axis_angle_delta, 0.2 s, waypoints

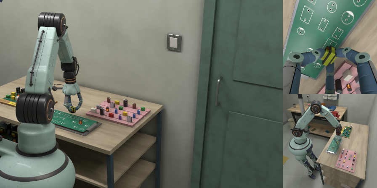R 436 195 71, -1 0 -100, 100 -1 -1, 24, tips 0 -20 146, 17 10 145, -17 10 146. Base. Camera -924 -955 918, 81 43 -40, 47 -88 1

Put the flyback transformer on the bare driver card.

position: 0.0 0.1 -0.8; rotation: 0.48 0.88 0.08 0.3; gripper: 0.9; thumb: 0.0 2.5 -1.4; index: -2.8 -1.9 -2.0; middle: 2.9 -1.9 -2.1
